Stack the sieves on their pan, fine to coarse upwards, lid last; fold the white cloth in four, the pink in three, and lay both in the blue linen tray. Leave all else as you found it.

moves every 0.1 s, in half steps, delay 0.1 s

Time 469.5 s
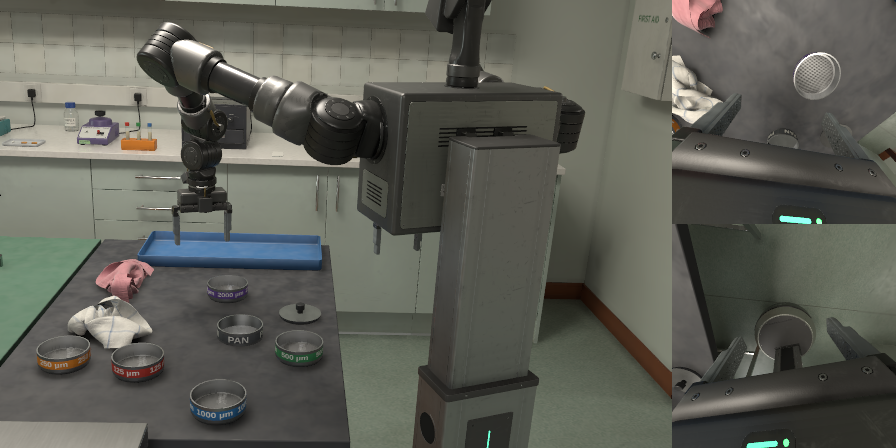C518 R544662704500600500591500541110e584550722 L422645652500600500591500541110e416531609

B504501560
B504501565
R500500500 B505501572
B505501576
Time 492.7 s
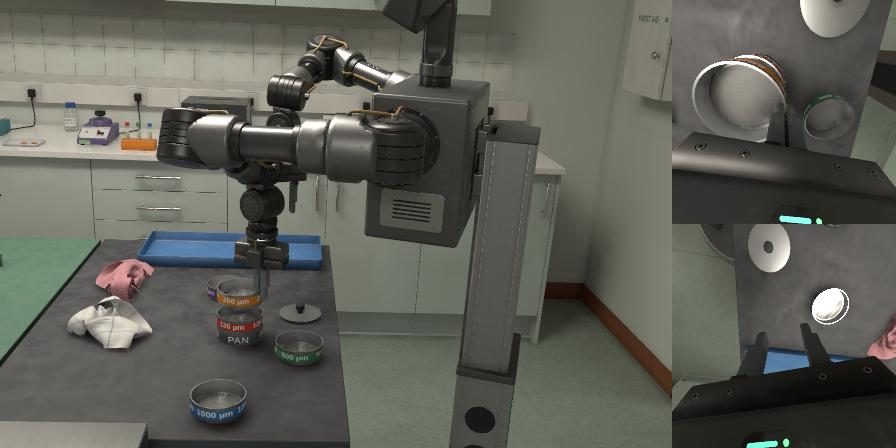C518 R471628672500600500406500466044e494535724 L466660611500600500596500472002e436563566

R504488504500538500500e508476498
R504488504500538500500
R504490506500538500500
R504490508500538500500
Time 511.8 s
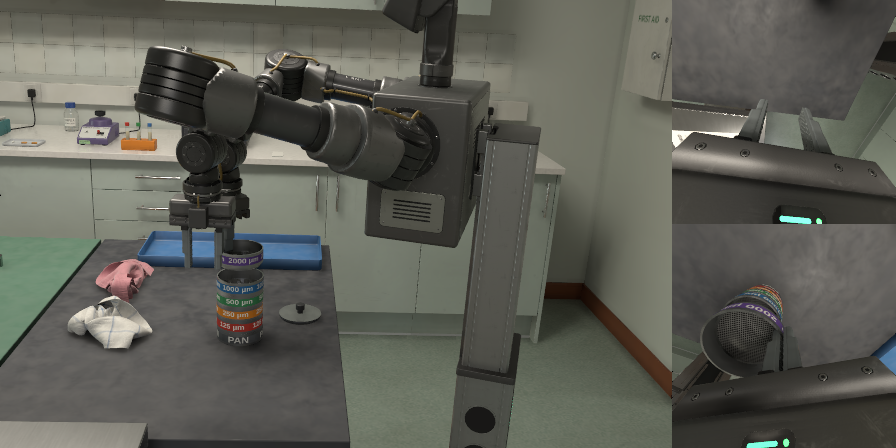C518 R445637624500600500431500572002e471545674 L444620554500600500600500496043e447532497

R502500498
hold
hold
R500510500
R500520500
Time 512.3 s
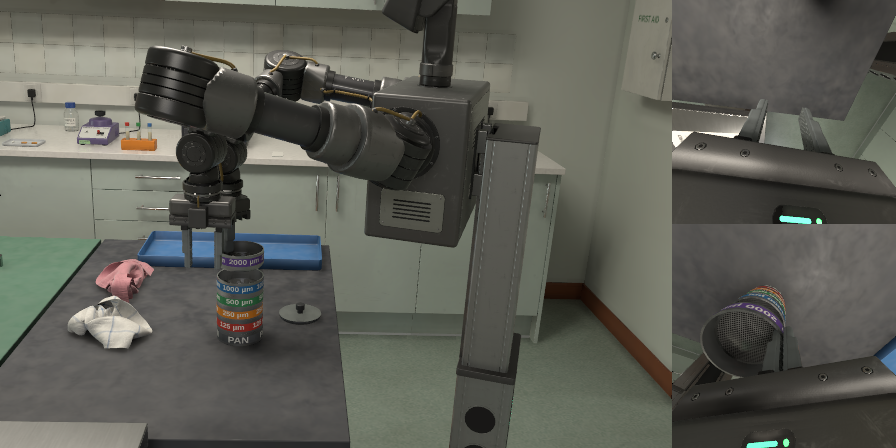C518 R445638624500600500431500572002e471545674 L445620555500600500600500496043e447532497

R500526500
R500528500
R502526500
R502520500500500500534
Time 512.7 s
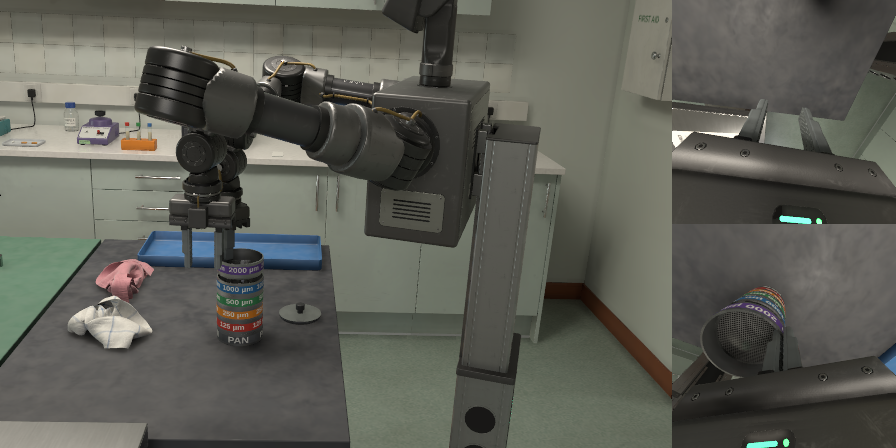C518 R445644624500600500431500572002e470550673 L444620555500600500600500496043e447532497

R502512500
hold
hold
hold
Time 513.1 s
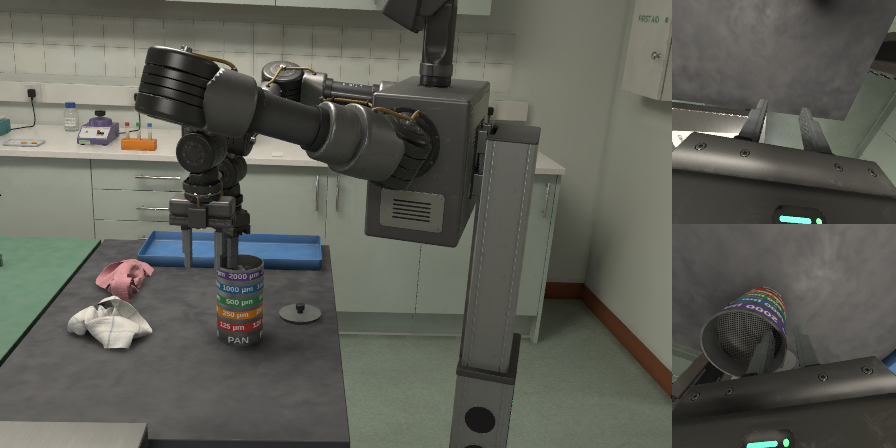C518 R445646624500600500431500572036e470551673 L445620555500600500600500496043e447532497

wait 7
R500498500
R500488500
R500474500
R502452502
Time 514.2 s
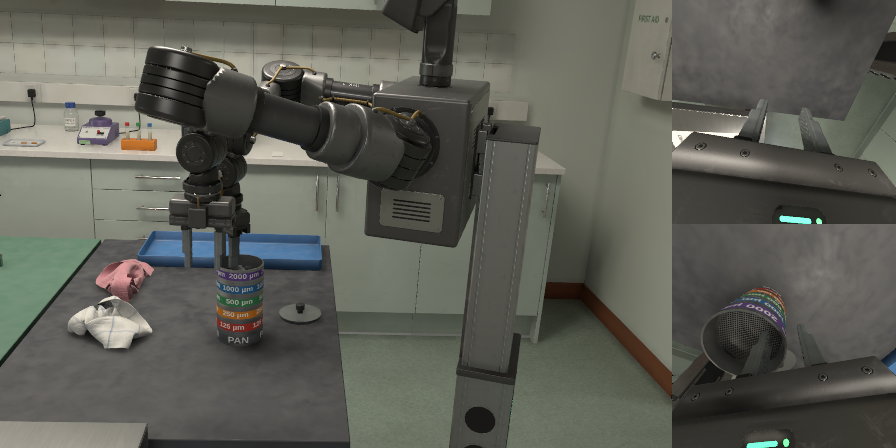C518 R445644624500600500431500573036e470549673 L444620555500600500600500496043e447532497

R506432508500498500508e509446514
R517430529500496500500e515440535
R528436549500496500500e520444557 L502498502500500500507
R538444567500494500500e529434571 L505498514
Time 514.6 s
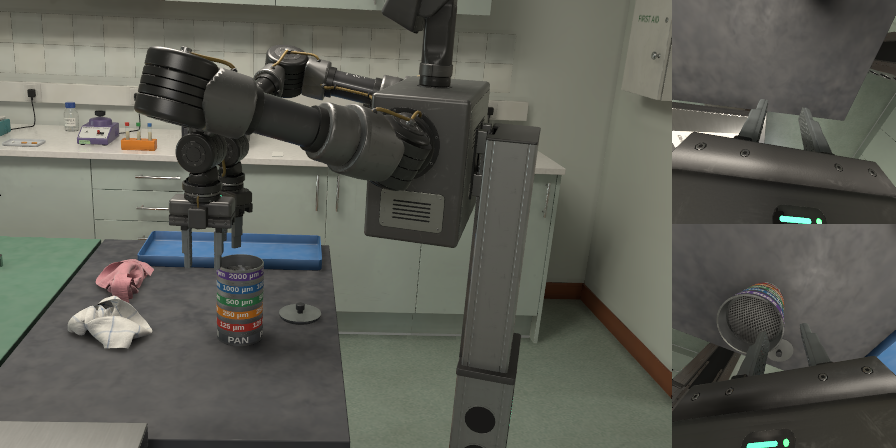C518 R447631628500600500430500571044e473537681 L444621554500600500600500496043e447532497

R545452582500492500500e535440577 L511500528
R549456586500492498500e541452586 L522500551e480484555
R549456588500492498500 L533500575
R551464590500490498500 L541498592
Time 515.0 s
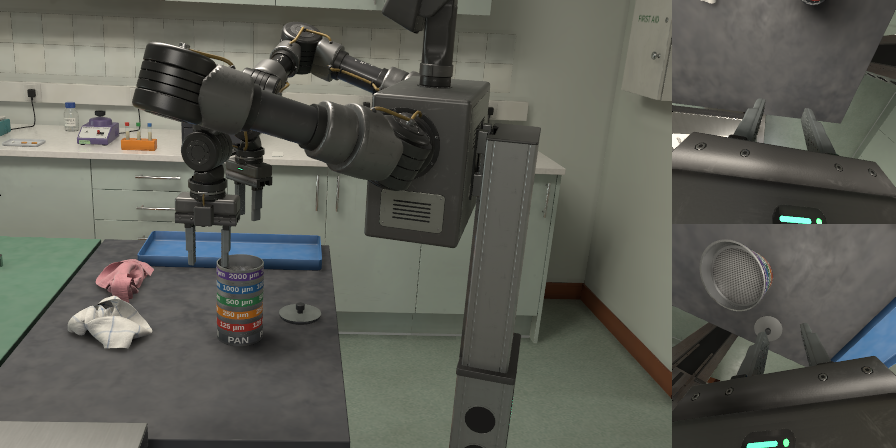C518 R456621642499600500426500568044e480528694 L447621560500600500600500496050e445530504

R551474590500490500500 L544498600
R551486592500492500500 L546500602
R553498592500492498500e559494584 L546500602e487486624
R553508592500492498500e561500580 L544500602e497486624
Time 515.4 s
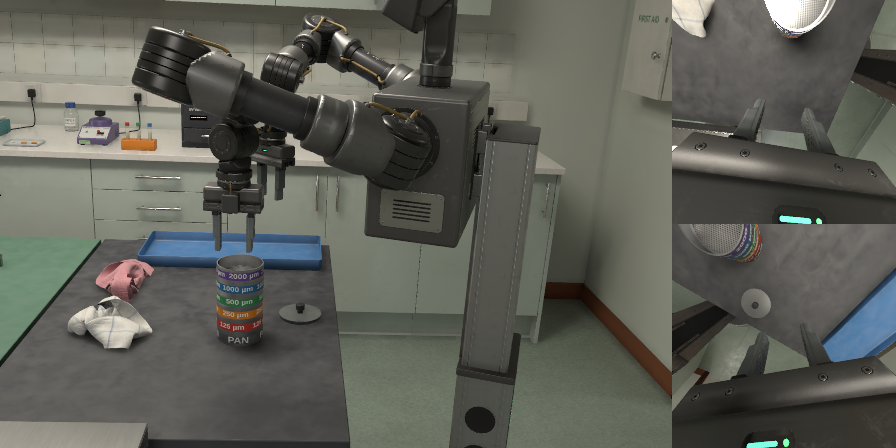C518 R468615664499600500422500562044e495523718 L458620584500600500600500496050e438526535

R553512590500492500500 L544500602e506494620
R553516590500492500500 L546504600e512502615
R551516590502492498500 L544510600e516508613
R547514582502492498500 L542528596502498500500e518524611
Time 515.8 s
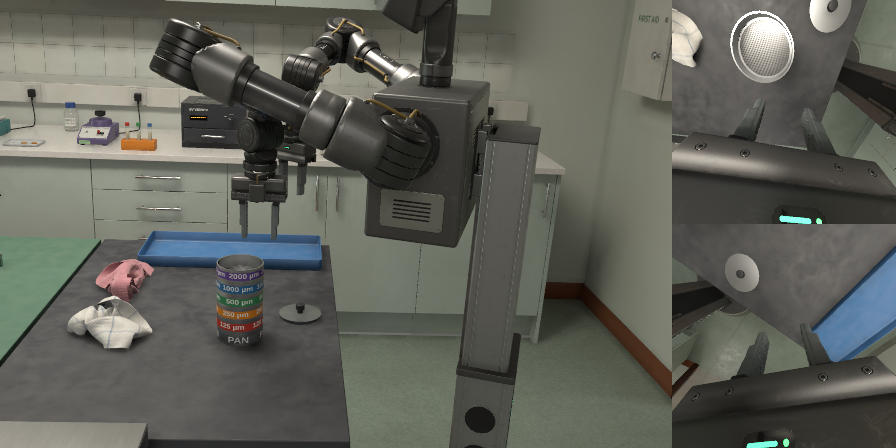C518 R478618682499600499418500558044e506526732 L466621603500600500600500496050e440525555

R540512568500492500500 L539548585
R528510547 L531570573
R515504529502498500500 L526586561
R506502510 L522594553
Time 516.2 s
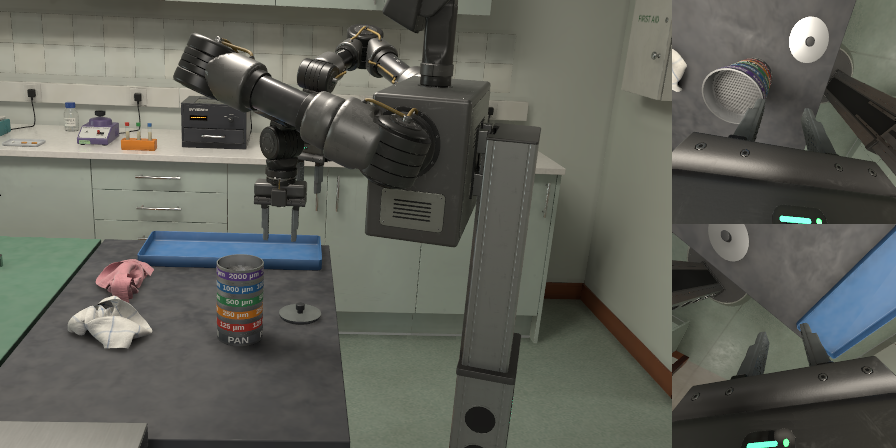C518 R488620698500600499415500553044e521530744 L476633624500600500600500497050e444538582

L520594551e524574567
R500500498 L522594549
L522592549
L520588547e525594541
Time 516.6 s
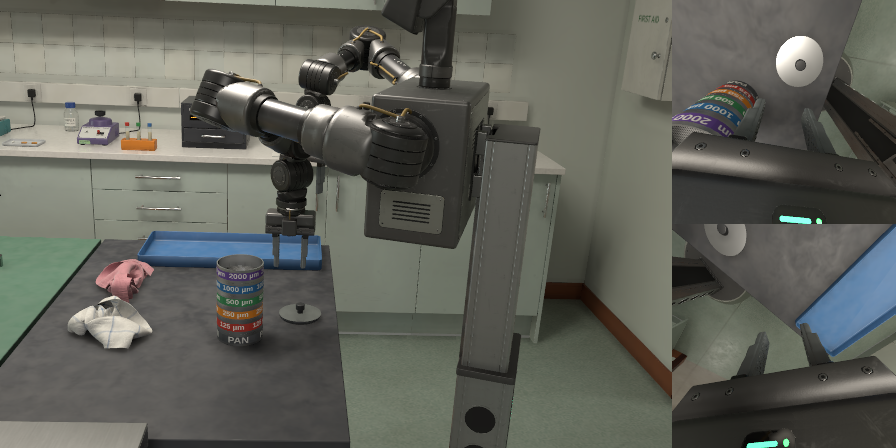C518 R488621698500600500415500553044e522530744 L481654636500600500600500497050e450555596

L517576541e523592529
L511556526e519572519
L505534514e512548508
L504514506e504528500
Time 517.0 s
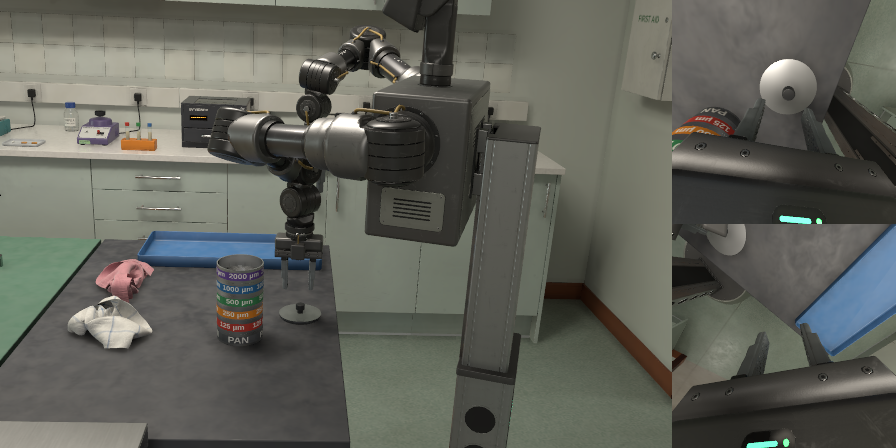C518 R488621698500600500415500553044e522530744 L485668644500600500600500497050e454571600

L502504502
hold
R500500500
L500502498
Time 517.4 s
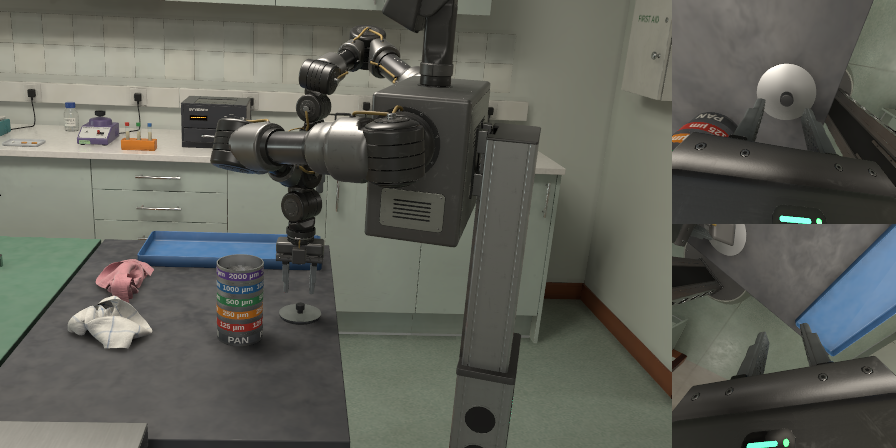C518 R488621698500600500415500553044e522530744 L485669644500600500600500497050e454572600

L502510498
L506522500
L506540500
L502552500
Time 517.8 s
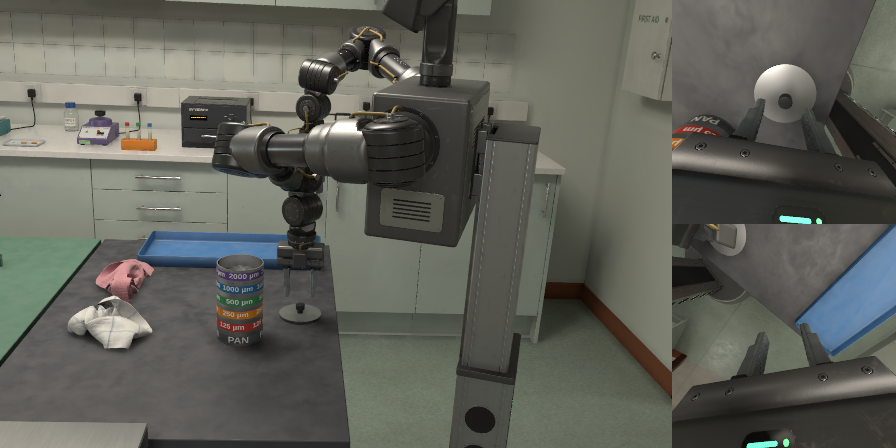C518 R488621698500600500415500553044e522530744 L486674644500600500600500497050e455576600

L500546500e508548494
L500532500e506542492
L500516498e504524496
L500504498
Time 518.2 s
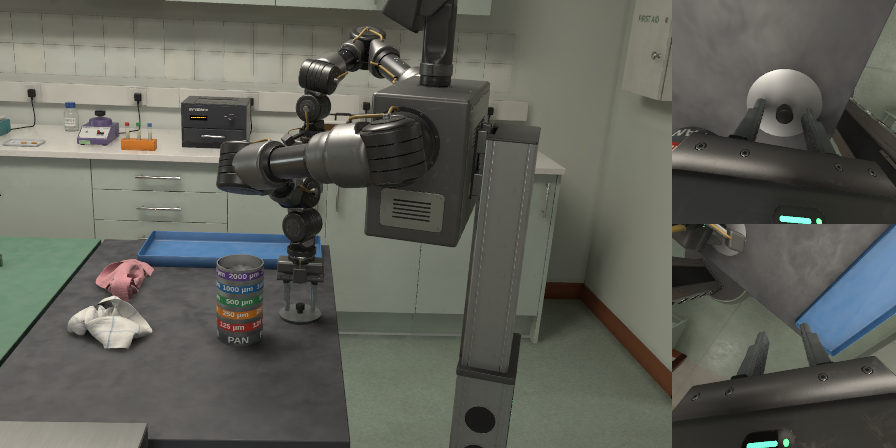C518 R488621698500600500415500553044e522530744 L486682644500600500600500497050e457584599

hold
L500500500500500500460
L500500500500500500460
L500500500500500500460
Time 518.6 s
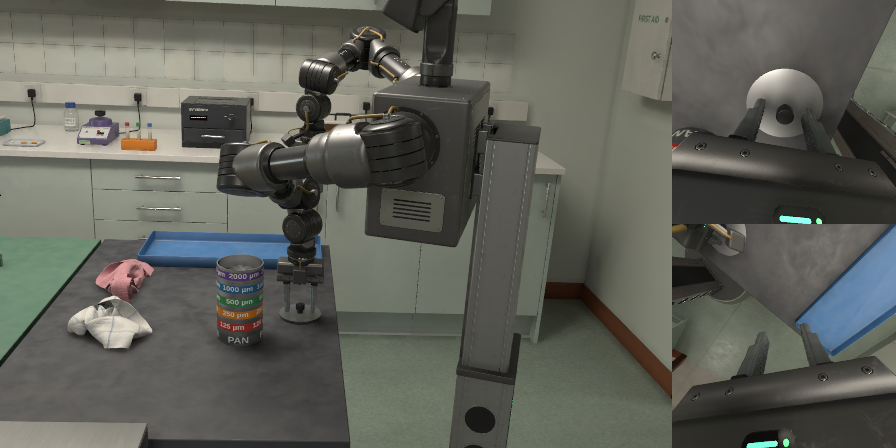C518 R488621698500600500415500553044e522530744 L486682644500600500600500497041e457584599

L500500500500500500460
hold
hold
L502496500
L502488500
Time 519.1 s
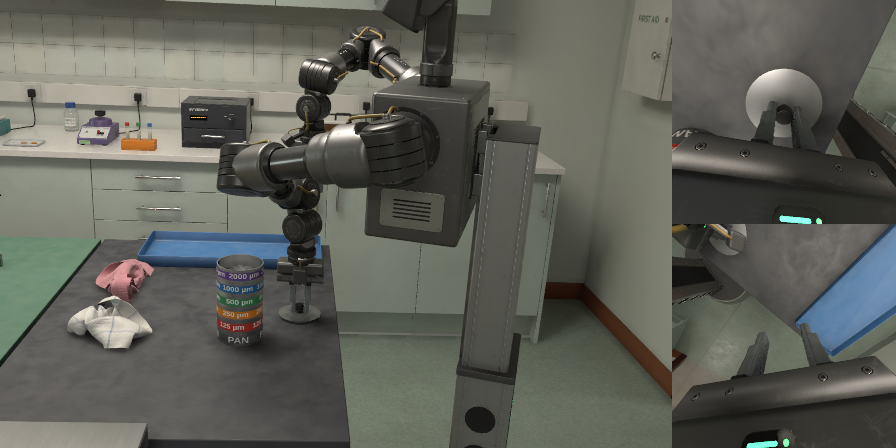C518 R488621698500600500415500553044e522530744 L486682644500600500600500497021e457584599

L500474500
L500450500
L500426500
L500408498e486428503
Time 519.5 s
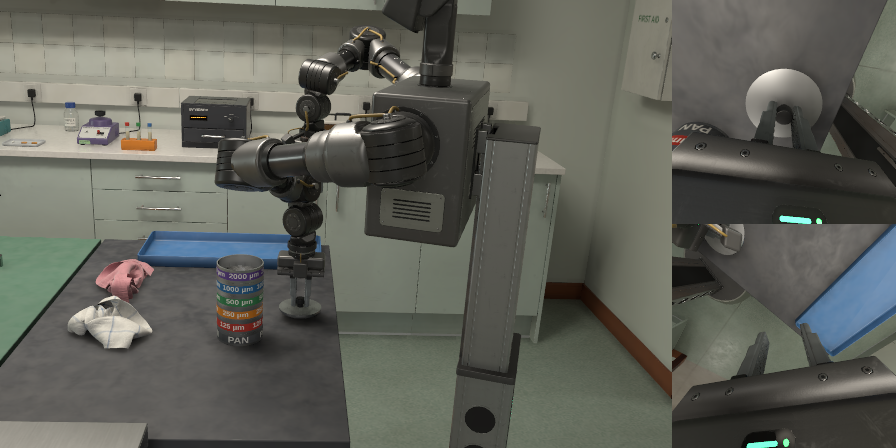C518 R488621698500600500415500553044e522530744 L486674644500600501600500497021e455578599

L500398498e490404508
L500392500e492396504
L500392498e496388498
L496396494e498398490
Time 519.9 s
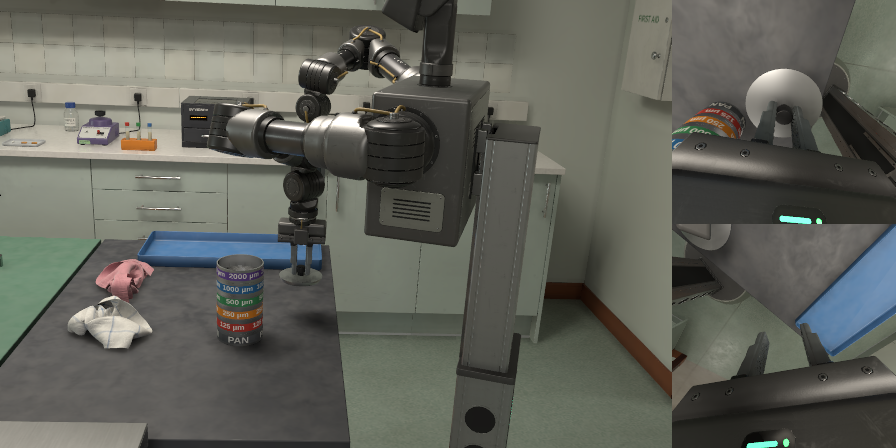C518 R488621698500600500415500553044e522530744 L486652644500600501600500497021e453556599

L488398490e499398480
L473422475e493412466
L456444458e480436447
L438472442
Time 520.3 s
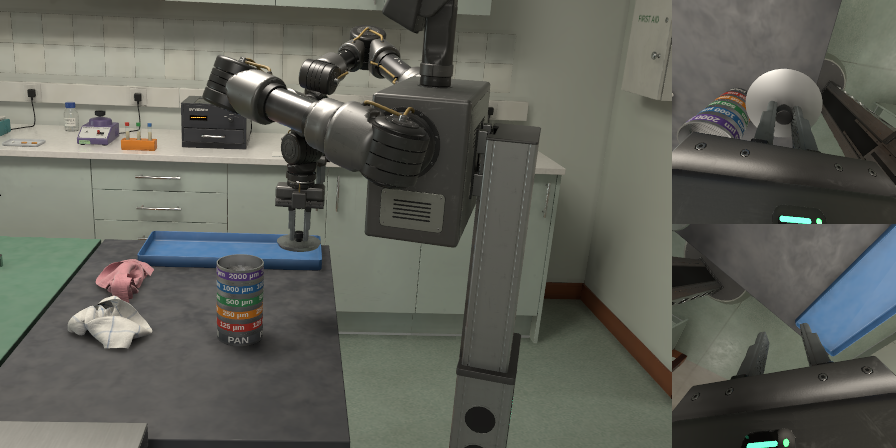C518 R488621698500600500415500553044e522530744 L482633640500600500600500497021e450537592

L424490431
L421500427
L423502429
L430502433
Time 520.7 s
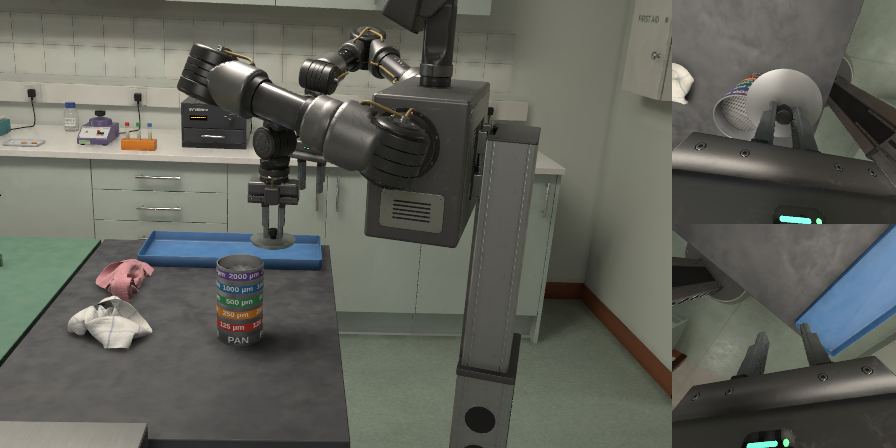C518 R488621698500600500415500553044e522530744 L466630626500600501600500497021e441536573

L442502444e482494437
L457500460
L473500477
L488500490
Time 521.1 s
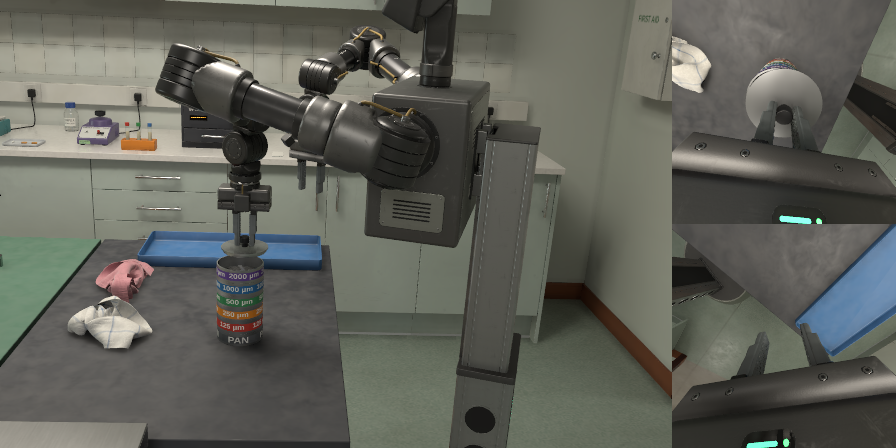C518 R488621698500600500415500553044e522530744 L454631615500600500600500497021e438536562

hold
hold
hold
L500508500
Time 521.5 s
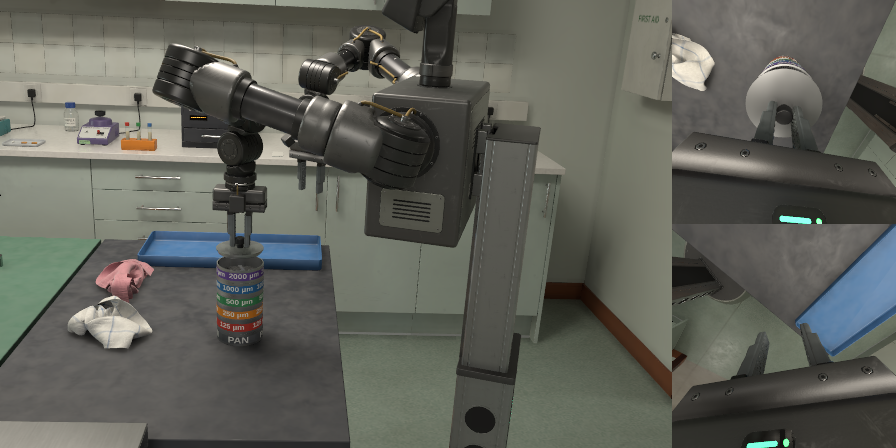C518 R488621698500600500415500553044e522530744 L453631615500600500600500497021e438536561

L500520500
L500528500
L502528500
L502526500
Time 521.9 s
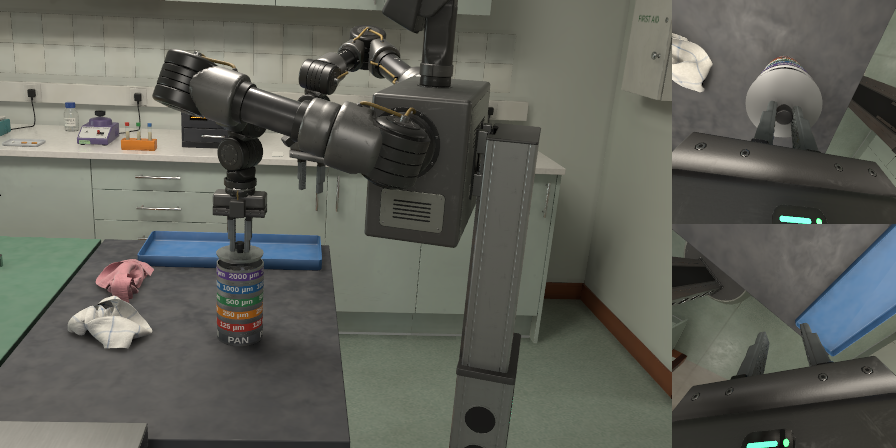C518 R488621698500600500415500553044e522530744 L453635615500600500600500497021e437540562

L502520500500500500529
hold
L500502500
hold
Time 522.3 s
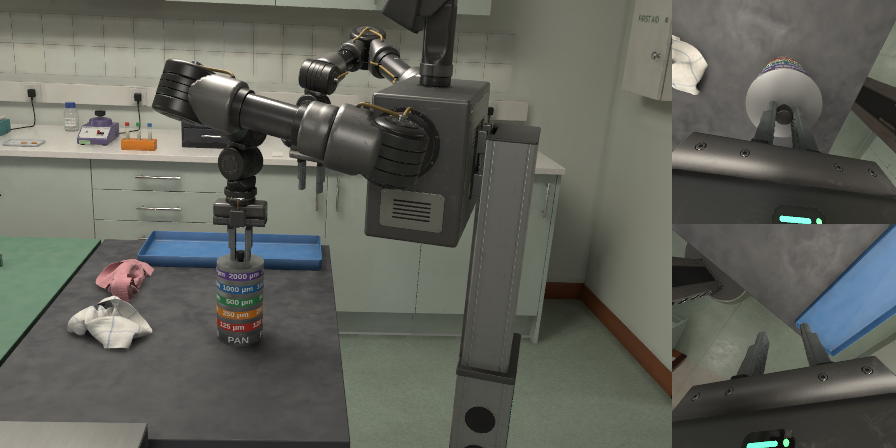C518 R488621698500600500415500553044e522530744 L454639615500600500600500497021e436542563

hold
hold
hold
hold
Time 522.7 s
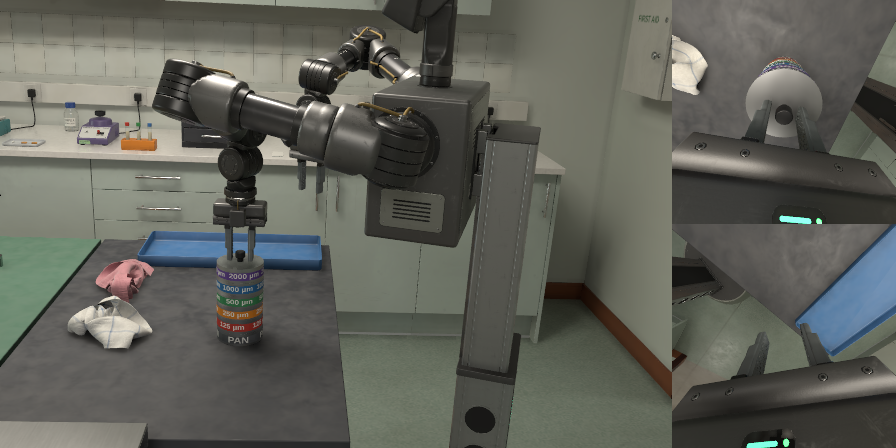C518 R488621698500600500415500553044e522530744 L453639615500600500600500497048e436542563

hold
L500490500
L500476498
L500454496
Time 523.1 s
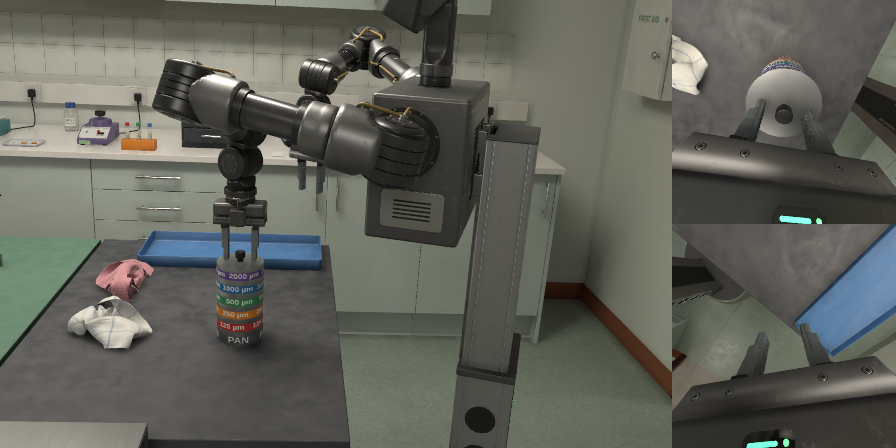C518 R488621698500600500415500553044e522530744 L453637615500600500600500497050e437540562

L500436492500500500494
L497432474e509444466
L494440452
L491450428
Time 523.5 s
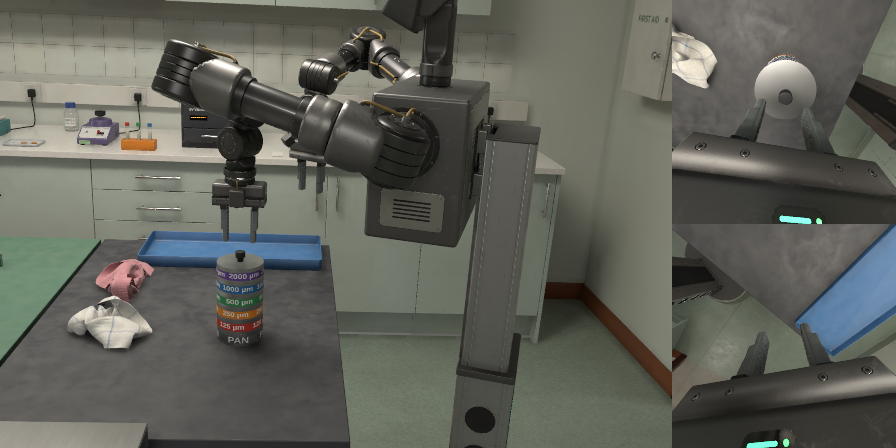C518 R488621699500600500415500553044e522530744 L453624611500600500600500497044e438530555

L487458411
L486470401
L486478399
L486490399e516490399
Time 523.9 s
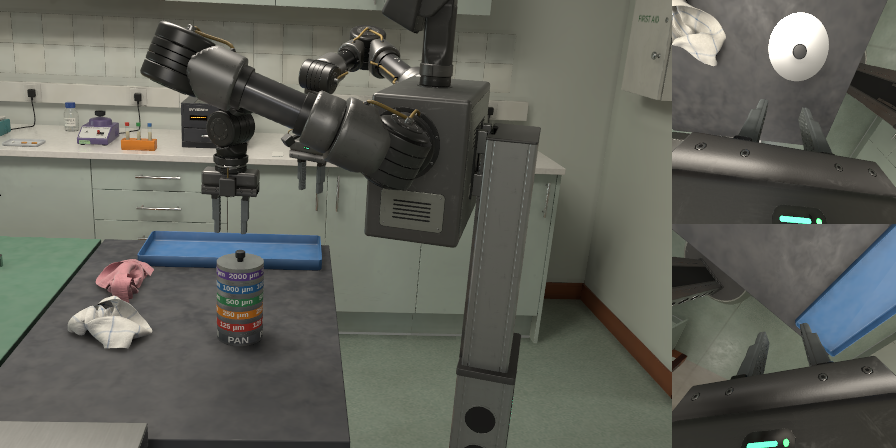C518 R488621698500600500415500553044e522530744 L450616591500600501600500497044e439525532

L486502401
L486512401
L488518403498502500500e525504411
L487520411e529500423
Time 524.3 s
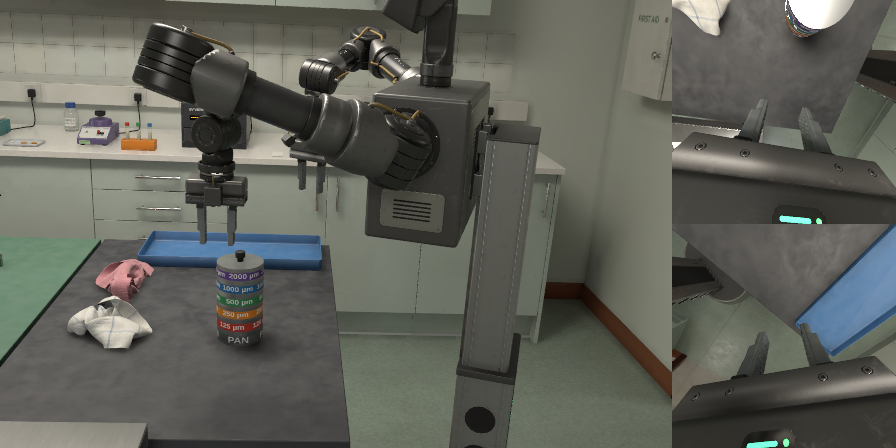C518 R488621698500600500415500553044e522530744 L447617570500600501600500497044e443526510

L489516428e524510433
L494510450e518514451
L497506470e511508470
L499504486
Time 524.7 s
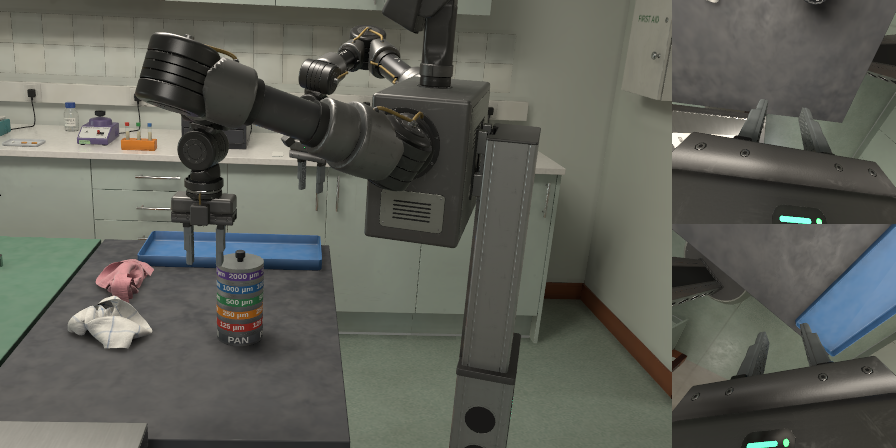C518 R488620698500600500415500553044e522530744 L445620556500600500600500496044e448528499

hold
hold
hold
R500498500 L500498500
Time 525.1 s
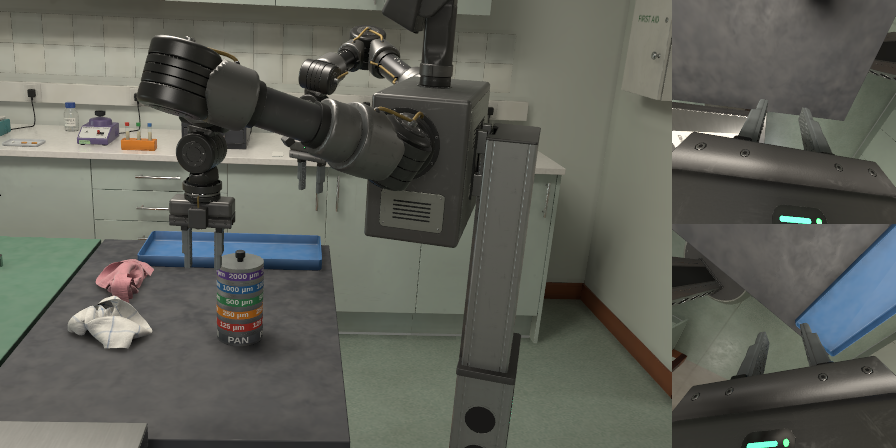C518 R488621698500600500415500553044e522530744 L444621555500600500600500496044e448528499

R500490500e502490500 L500490500e500490500
R500478500e500478500 L500478500e500478500
R502472500e500472500 L500472500e500472500
R502480500e500480500 L502480500e498480500
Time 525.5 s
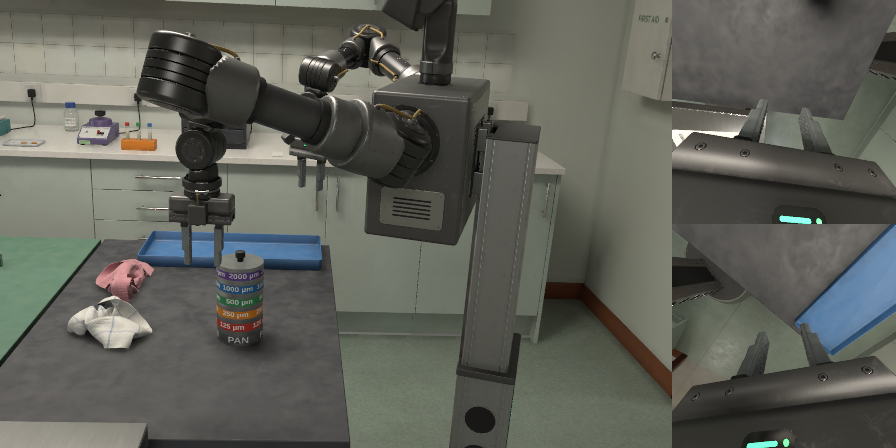C518 R488618698500600500415500553044e522528744 L444618555500600500600500497044e448526499

hold
hold
hold
hold
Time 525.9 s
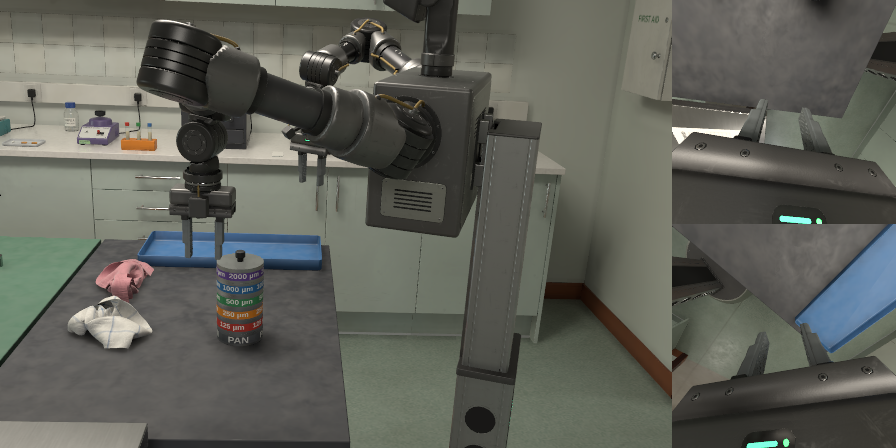C518 R488616698500600500415500553044e522525744 L445616555500600500600500497044e448524499

hold
B500500498
B500500491
B499500481
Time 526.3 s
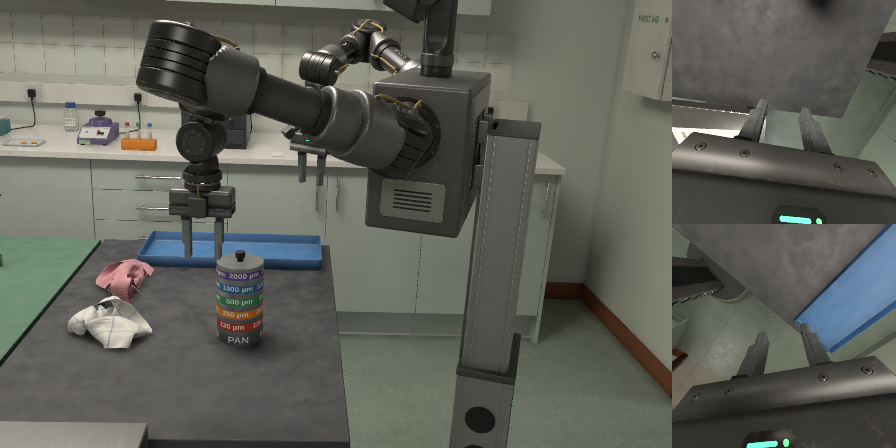C518 R489616699500600500415500553044e523525745 L444616555500600500600500496044e447524500

B499500470
L500498504 B498500460
B498500451
R504500502 L502498504 B498500443
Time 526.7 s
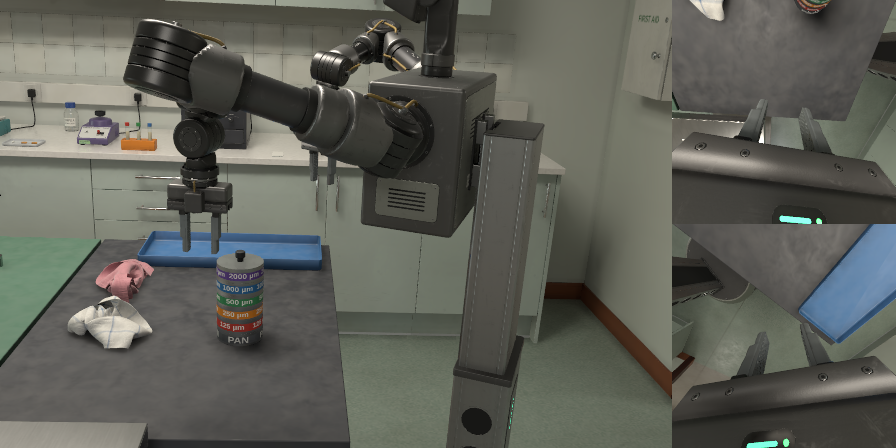C518 R500616705500600500421500562044e541525748 L441616567500600500599500486044e437524514

B498500436
B497500430
B497500426
B497500423
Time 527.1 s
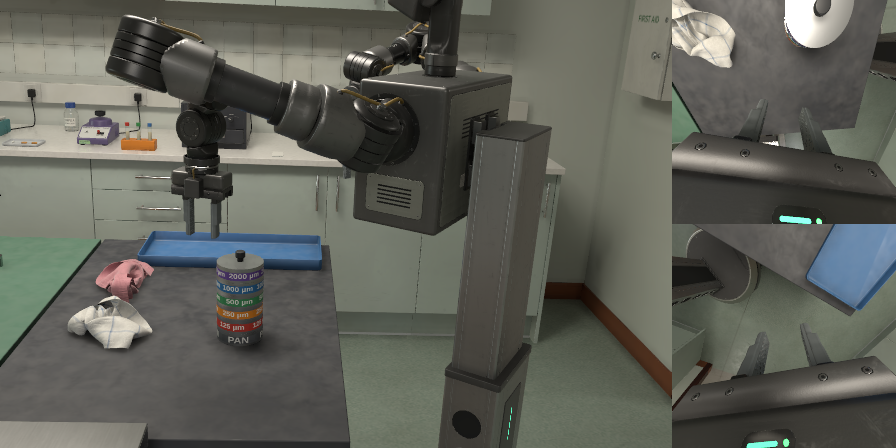C518 R520616714500600500433500574044e565525749 L438616588500600500595500469044e426523533

R504500500 B497500422
B497500422
L500500500 B497500423
B497500426
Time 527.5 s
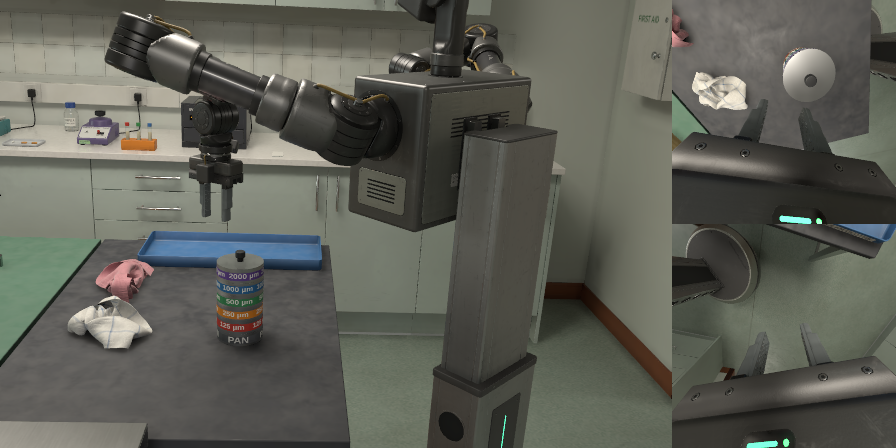C518 R554616721500600500455500589044e611525741 L442616621500600500584500445044e415524576

B497500430
B497500437
L500500498 B497500443
R498498500 B498500451
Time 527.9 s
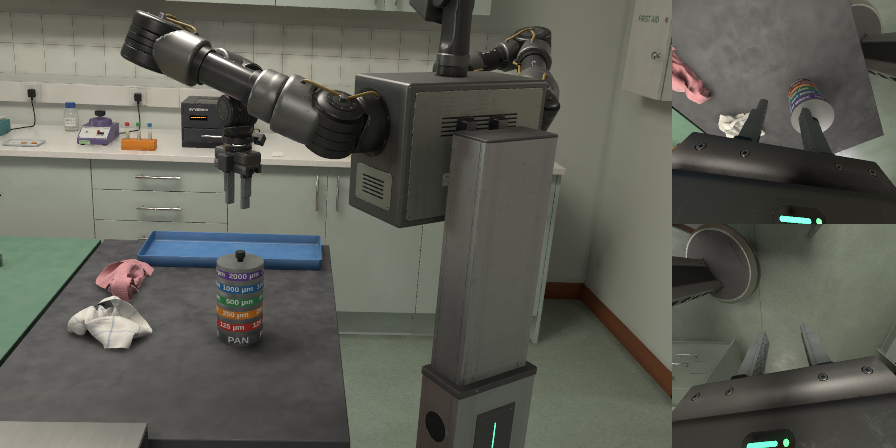C518 R581616719500600500474500597044e640525728 L451616645500600500570500429044e415524605

B499500460
R496500500 L498500498 B499500470
B499500480
L496500498 B499500491
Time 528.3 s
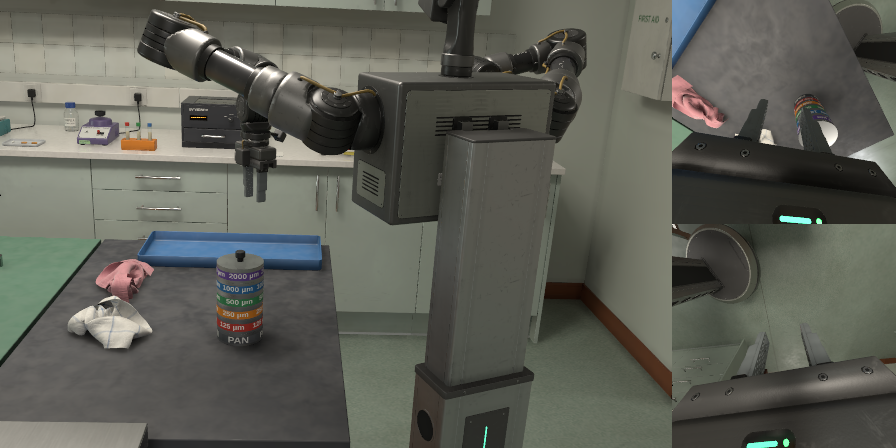C518 R595616716500600500486500599044e652525720 L457616657500600500562500421044e417524619

R496498498 L496500496
hold
hold
hold
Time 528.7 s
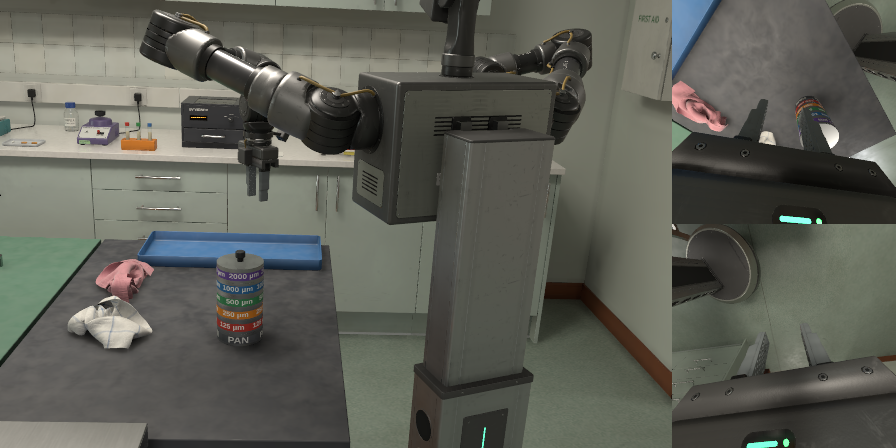C518 R596616715500600500487500599044e653525719 L458616657500600500561500421044e417524619

hold
hold
hold
hold
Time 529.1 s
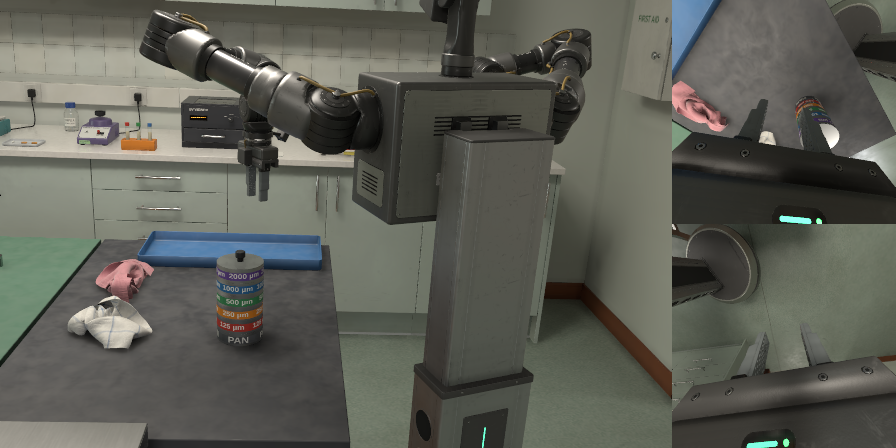C518 R596616716500600500486500599044e653525719 L458616658500600500561500421044e417524619

hold
hold
hold
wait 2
L490506496500506500488
